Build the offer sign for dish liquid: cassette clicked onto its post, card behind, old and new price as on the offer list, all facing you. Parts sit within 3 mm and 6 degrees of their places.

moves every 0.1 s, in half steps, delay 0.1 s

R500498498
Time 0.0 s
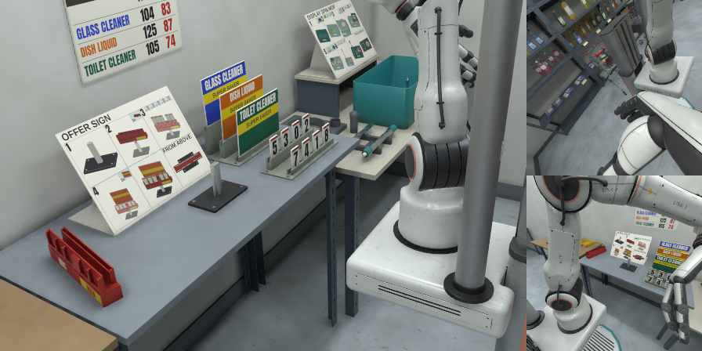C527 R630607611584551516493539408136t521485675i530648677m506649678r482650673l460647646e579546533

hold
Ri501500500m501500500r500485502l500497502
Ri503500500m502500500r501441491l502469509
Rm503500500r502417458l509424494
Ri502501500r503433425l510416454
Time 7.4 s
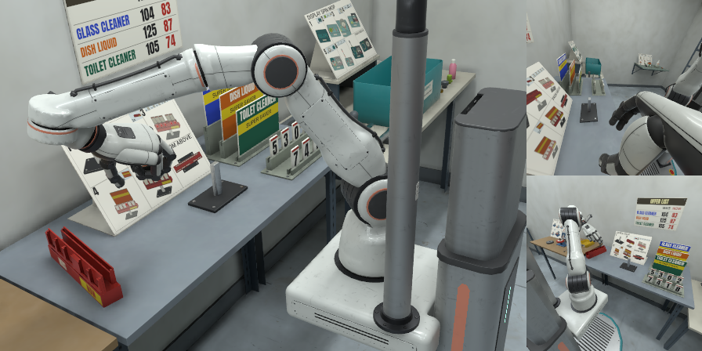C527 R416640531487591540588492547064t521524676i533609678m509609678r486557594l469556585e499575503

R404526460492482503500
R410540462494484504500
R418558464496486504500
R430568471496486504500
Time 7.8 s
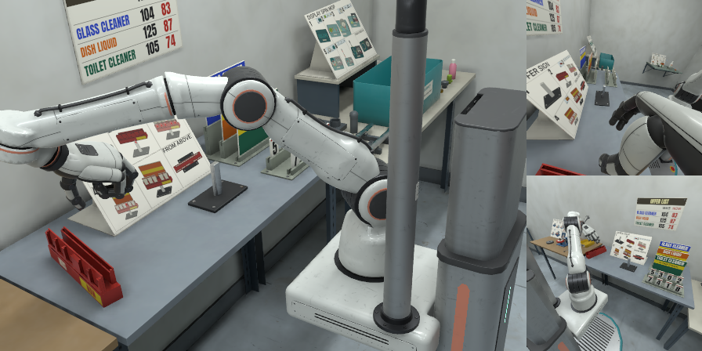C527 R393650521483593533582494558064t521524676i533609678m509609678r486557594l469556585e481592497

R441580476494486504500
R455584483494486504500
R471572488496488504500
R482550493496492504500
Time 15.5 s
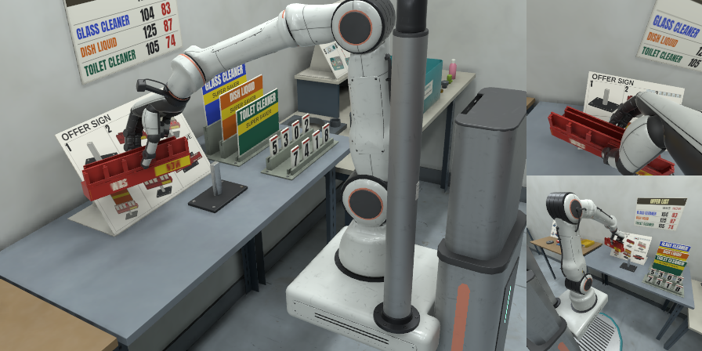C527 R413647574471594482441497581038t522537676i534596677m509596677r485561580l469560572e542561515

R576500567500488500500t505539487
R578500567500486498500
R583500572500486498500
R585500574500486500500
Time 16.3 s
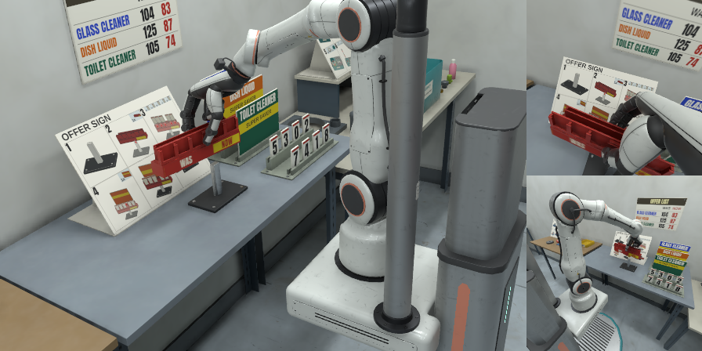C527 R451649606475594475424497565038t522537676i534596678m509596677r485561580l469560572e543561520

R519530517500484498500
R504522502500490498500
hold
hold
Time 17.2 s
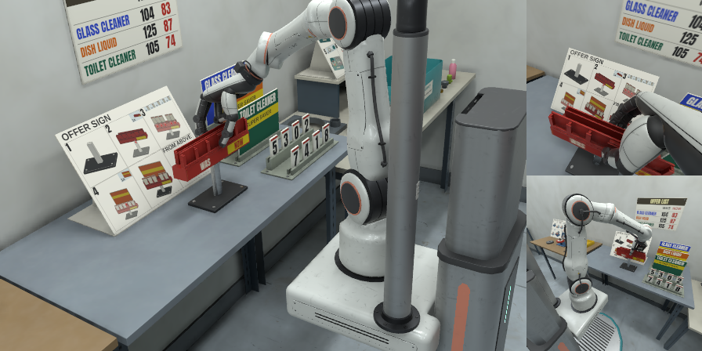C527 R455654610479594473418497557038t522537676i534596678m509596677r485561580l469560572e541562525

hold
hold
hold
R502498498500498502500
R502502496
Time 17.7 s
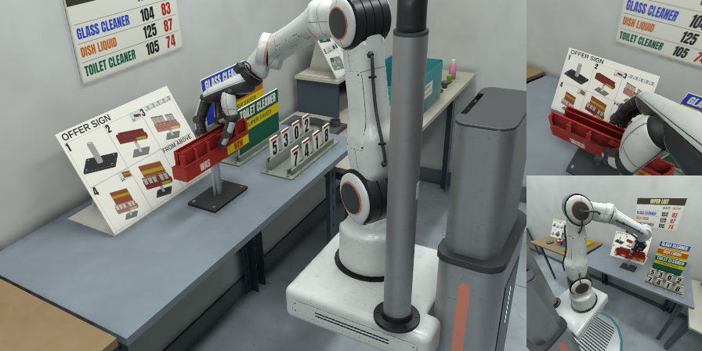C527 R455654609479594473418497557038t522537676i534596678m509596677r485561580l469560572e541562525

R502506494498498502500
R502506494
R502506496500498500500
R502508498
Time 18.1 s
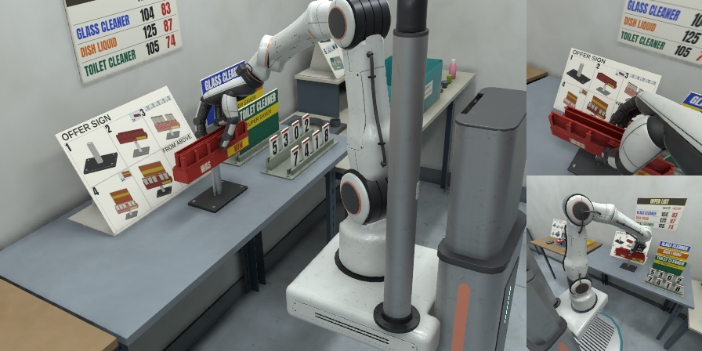C527 R455656609478593472417497556038t522537676i534596678m509596677r485561580l469560572e541562525

R502508498
R502508498
R502510498
R502510498
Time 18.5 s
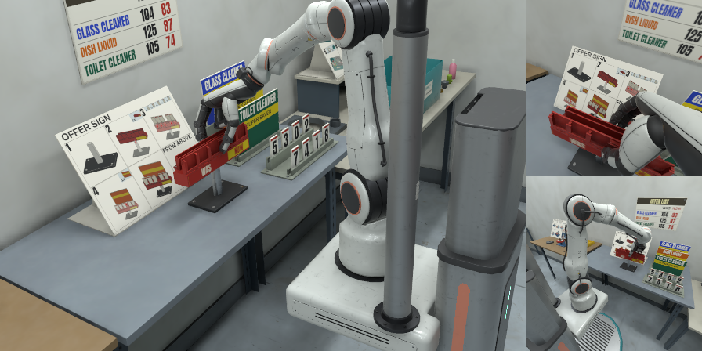C527 R455658608478594472417497555038t522537676i534596678m509596677r485561580l469560572e540562526

R502508498
R502508500
R502508500
R502508498
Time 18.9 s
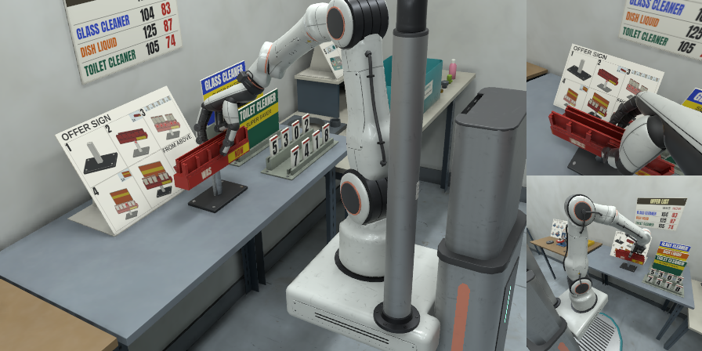C527 R455661608478594472417497555038t522537676i534596678m509596677r485561580l469560572e540562527

R502508498
R502508498
R502508498
R502508498
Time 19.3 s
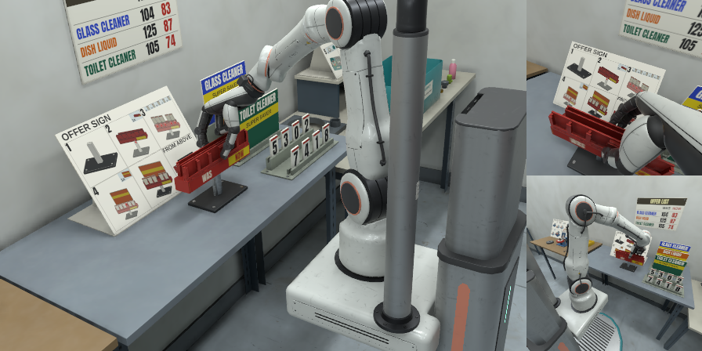C527 R455663608478594472417497555038t522537676i534596678m509596677r485561580l469560572e539562528

R502510498
R502516498
R502520498
R502524498
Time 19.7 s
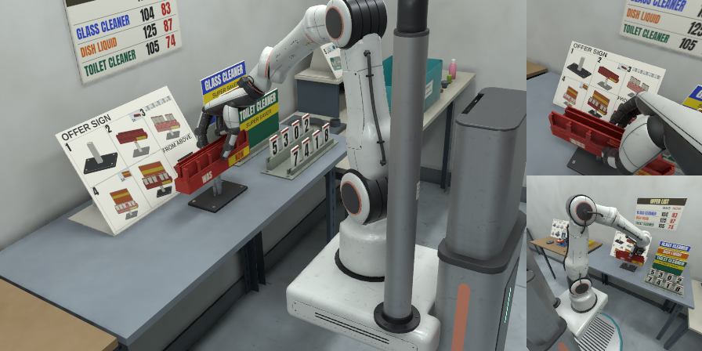C527 R455663608478594473417496555038t523537676i534596677m509596677r485561580l469560572e539562528

R502528498t502539487i497481495
R502530498
R502534498
R500500500500500500500
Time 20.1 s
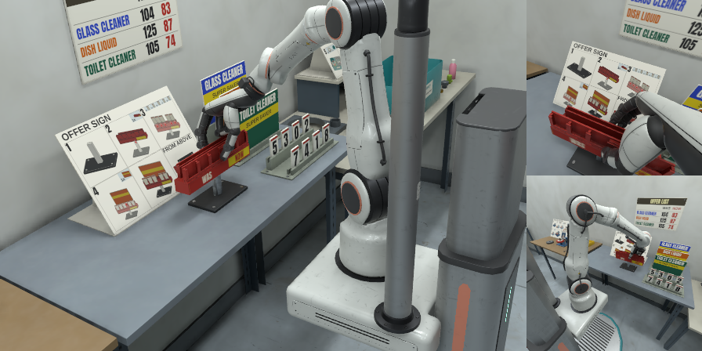C527 R455663609477593473416496555038t523537676i534596677m509596677r485561580l469560572e539562529

hold
R500502500
hold
hold
hold
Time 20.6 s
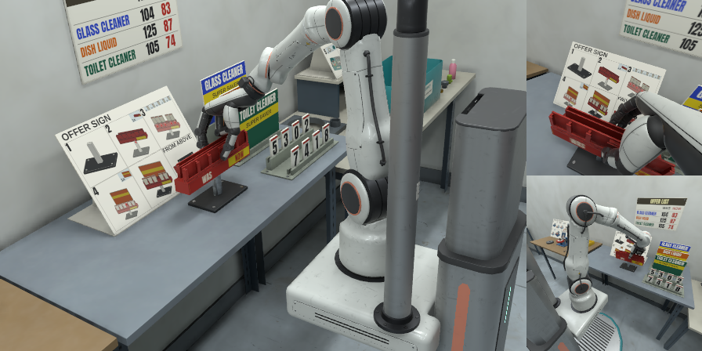C527 R455663608477593472416496555038t523536676i533596678m509596677r485561580l469560572e539562528

R502496498500502498500
R502492498
R502492500500500500500
hold
hold
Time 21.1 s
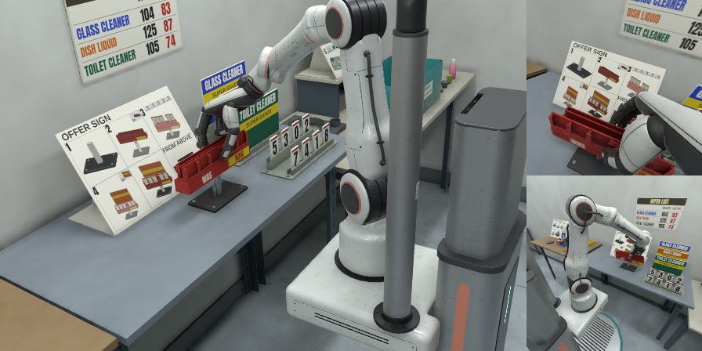C527 R455663608478594473417497555038t522537676i533596678m509596677r485561580l469560572e539562528

R502498498
hold
Rt504540486
hold
Rt503534489i498484495m500484494
Rt501515497i499493499m500493498
Rt500499500i500501500m499500500
Rt500499500i500501500m500501500
Rt500499500i500501500m500501500
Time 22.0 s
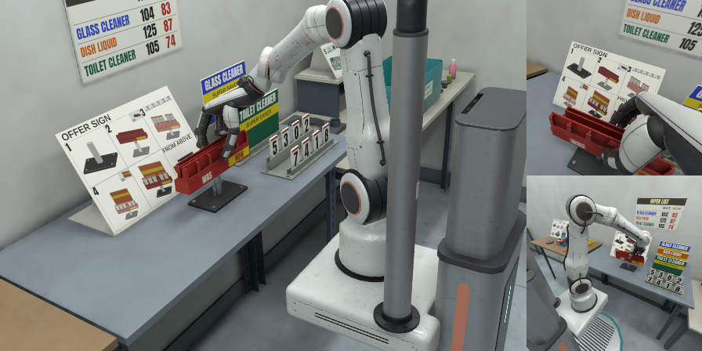C527 R455663608478594473417496555042t522535677i533598678m508598678r485561580l469560572e539562528

Rt500499500i500502500m500502500r501500500l499500500
Rt500496500i500504500m500504500r501500501l499500501
Rt500491500i500510500m500510500r501498506l500499502
Ri500507500m500507500r500498505l501497507
Rt500496500i500503500r499498509l502497509
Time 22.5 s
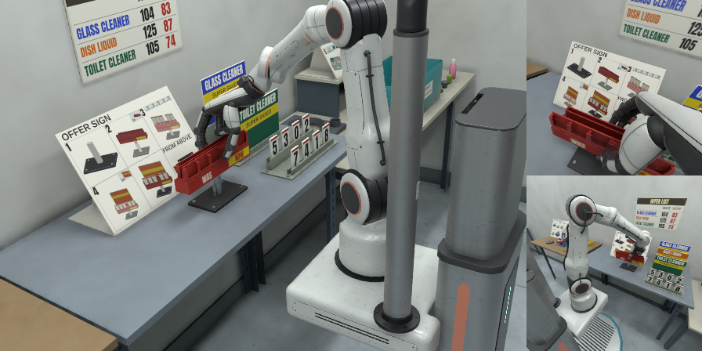C527 R455663608478594472417496555059t522526677i533608678m508607678r486559584l468558575e539562528

R500498500
R502478500r500499506l501500502
R502452500t500503500i500498500m500498500r500499504l501499503
R506426502t500509500i501493500m501493500
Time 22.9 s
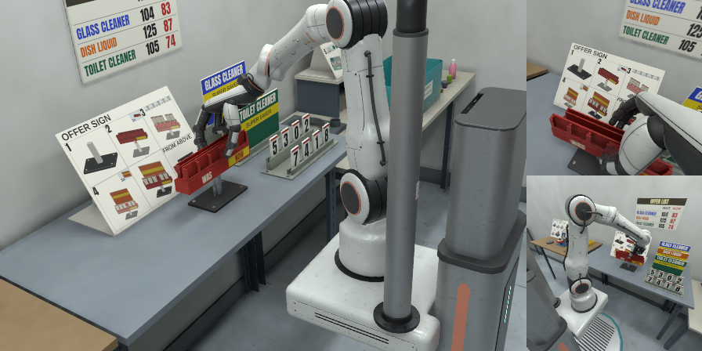C527 R455660608478594472417496555060t522526677i533607678m508607678r486557592l469556582e540562527

R514414507t500512500i501488500m501488500
R538434527t499511500i500488500m500488500
R565468550t499510500i500487500m500488500
R580494563500500500500t500508500i500494500m500495500
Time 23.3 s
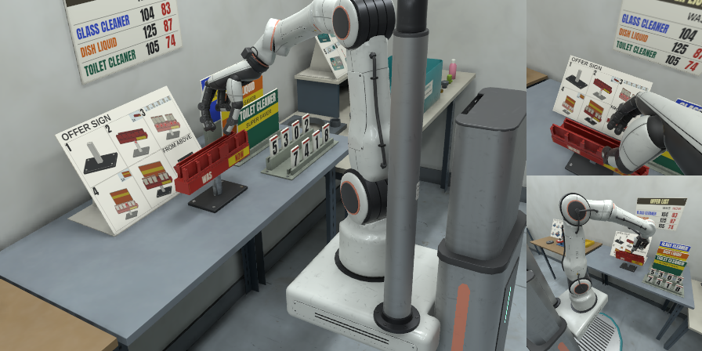C527 R463644614478594473417496555030t521540677i534592678m509592678r486557594l470555584e543561524

R586504566t500503500i500495500m500495500
R584506564t500499500i500499500m500499500
R584508564500502498500t500504499i499496499m500496499r500501499l500500499
R584508564t500501500i500499500m500499500r500501500l500500501
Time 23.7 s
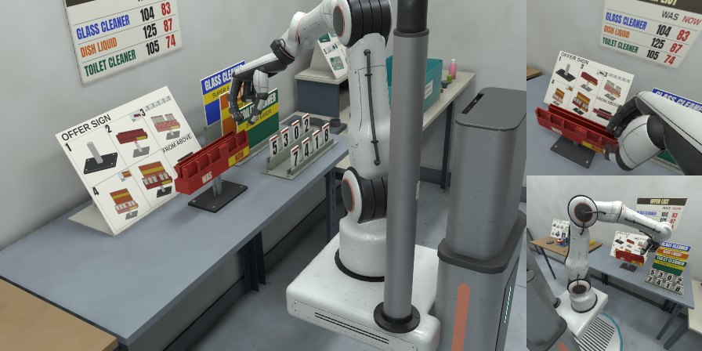C527 R479645627477594474417495556023t521543677i534588678m509588678r486557594l470555584e543563530

R584508562502500498500t500503499i500498499m500498499l501500500
R582508562t500500501i500501500m500501500r500500501l501500501
R584508564
R584506564502502498500m500501501
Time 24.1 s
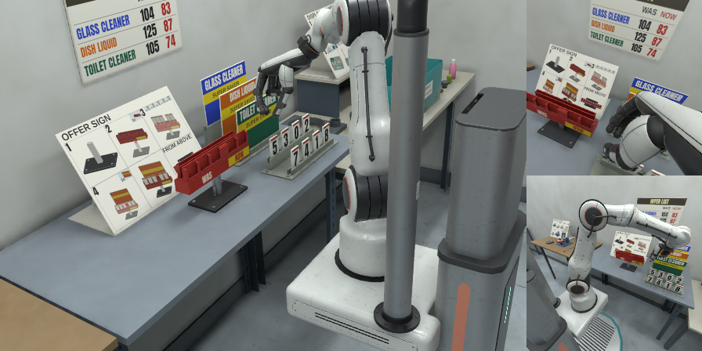C527 R500647642478594475417495556020t521546677i533586678m509587677r486557594l470555585e546567544

R584506564
R582506562
R582508562
R576522557502500500500
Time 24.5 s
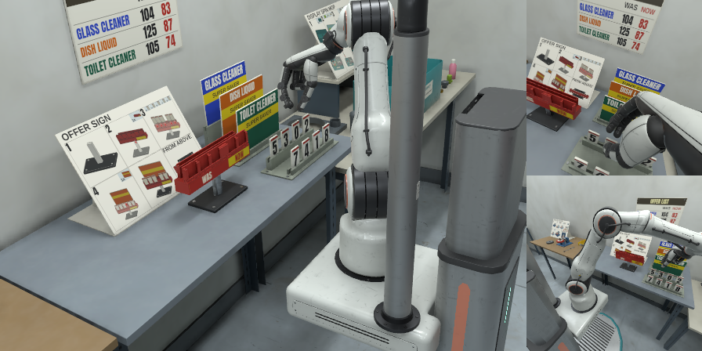C527 R518648656478594476418495557020t521546677i533587678m509588678r486557594l470555585e552573557

R571542553
R548566535
R527584520502502498500
R510578507
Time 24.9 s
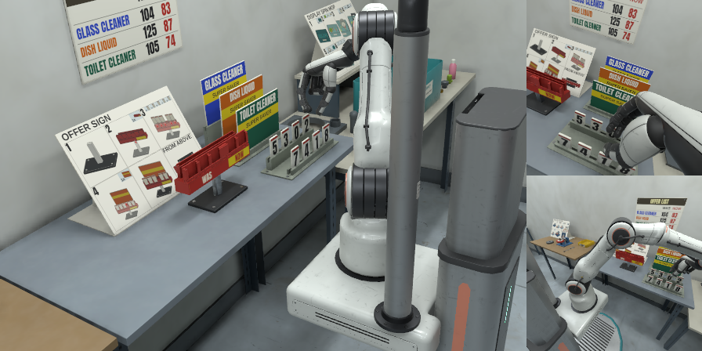C527 R530662665477594476418495557020t521546677i533587678m509588678r486557594l470555585e557581567

R504558500
R502532498
hold
hold
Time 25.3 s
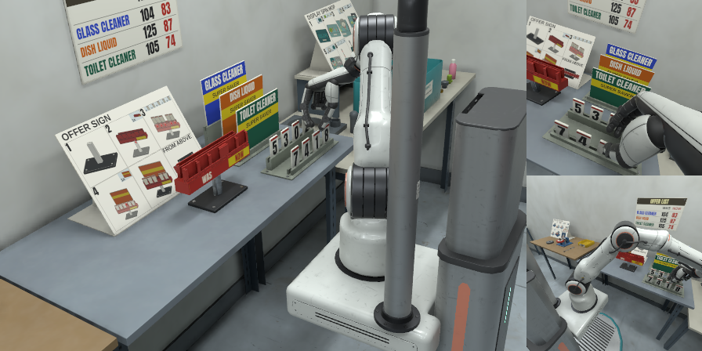C527 R531670666478595477418495557020t521546677i533587678m509588678r486557594l470555585e557582569

hold
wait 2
R498498500
R498496500
R498496498
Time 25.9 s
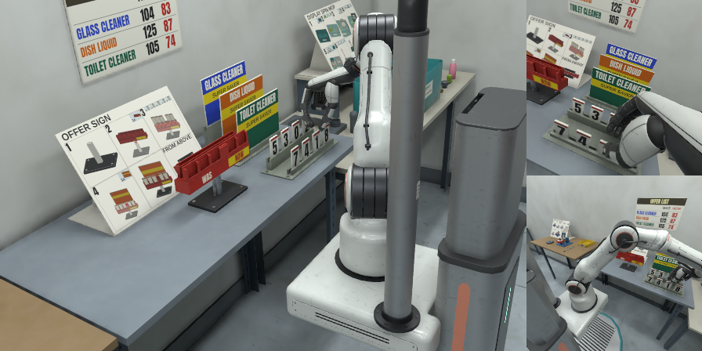C527 R531670666478595477418495557020t521546677i533587678m509588678r486557594l470555585e557582569

hold
hold
hold
R498516494
R499534492
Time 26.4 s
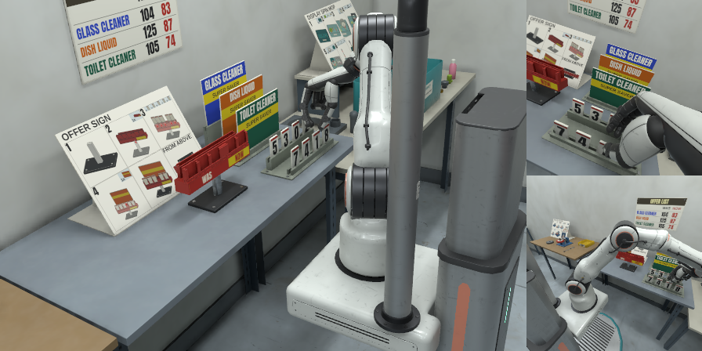C527 R530670666478595477418495557020t521546677i533587678m509588678r486557594l470555585e557582569

R500542494
R500536496
R500522498
R500504498500500500500
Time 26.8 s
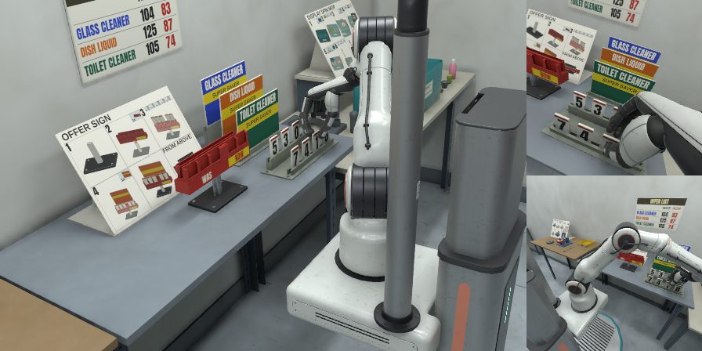C527 R530679665478595477418495557020t521546677i533587678m509588678r486557594l470555585e557584571

R500498498
Rt500505500i500498501m500497500
Rt500507500i500496501m500494500
Rt500507500i500495500
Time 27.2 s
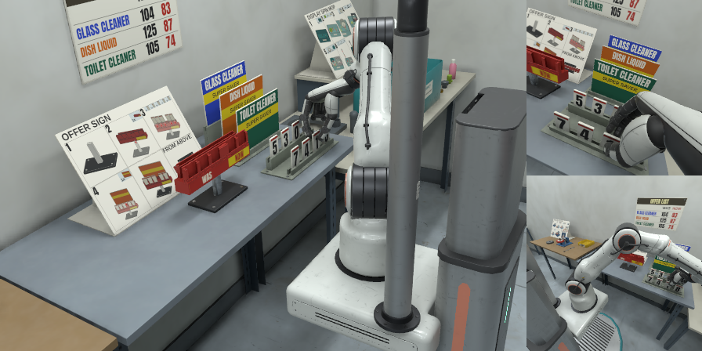C527 R530679665478595477418495557013t521550677i534585679m509584678r486557594l470555585e557584571

Rt500506499i500493499m500494499
Rt500506500i500493500m500494500
Rt500505500m500495500
Rt500501500i500499500m500499500
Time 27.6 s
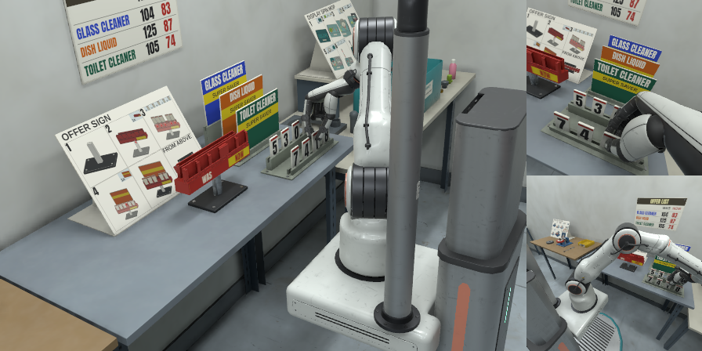C527 R530679665478595477418495557002t522555677i534579679m509579678r486557594l470555585e557584571

Rt500507497i499497498m499498498r500500498l500501498
Rt501512495i499495497m499495497r500500496l501500496
Rt501516494i498493497m499493496r500500496l501500496
R500494498t502514495r500500496l501501496
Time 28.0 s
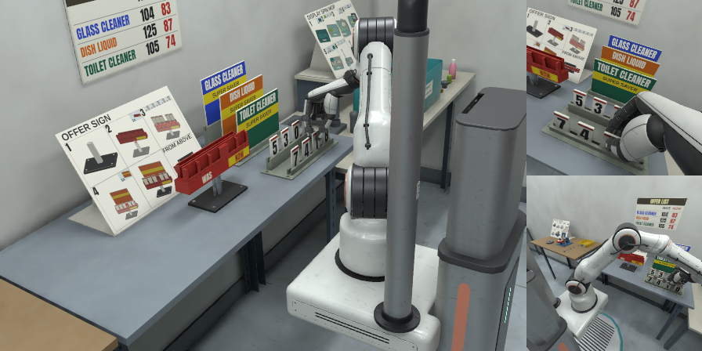C527 R530679665478595477418495557001t521556676i534578678m509578678r486557591l470555582e557584571

R500474498t501514495i498492497r500500496l501501496
R500454498r500500496
R500446498r500501496l500501497
R498452498r500501496l500501497
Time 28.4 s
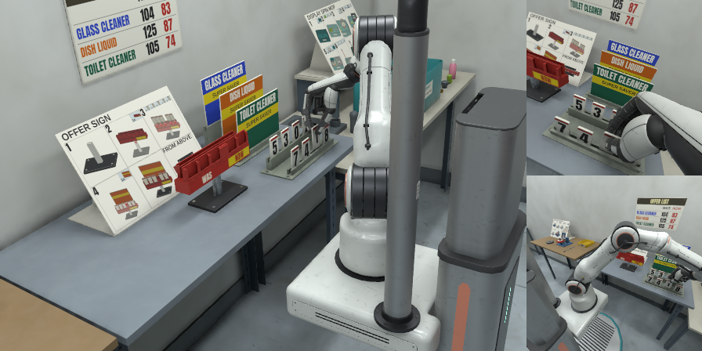C527 R530671665478595477418495557000t521557676i533578678m508578677r486557586l470557577e557582569

R498470498
Rr499501496l500501497
hold
hold
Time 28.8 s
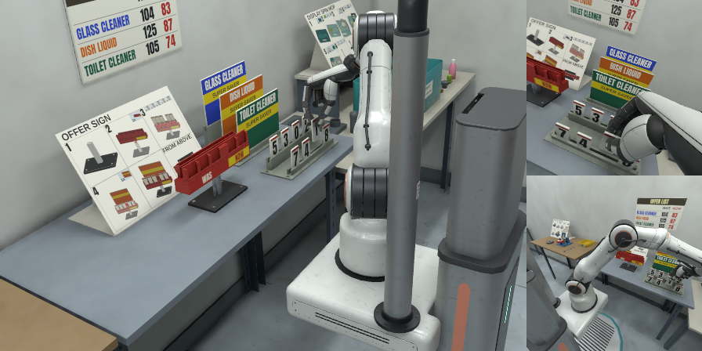C527 R530668665478595477418495557000t521557676i533578678m508578677r486558582l470558574e557581568

R498474496r500502498l500501499
R496448494
R491418487
R483408479
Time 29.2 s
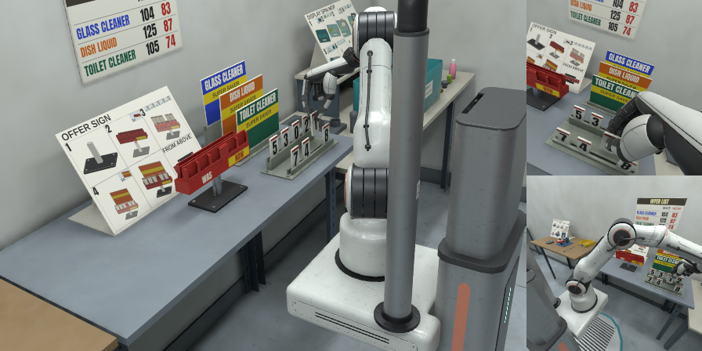C527 R530661665478595477418495557000t521556676i533578678m508578677r486560580l469559572e556580567

R464412464
R445430446498500502500
R432456433496498504500
R429478429496498504500
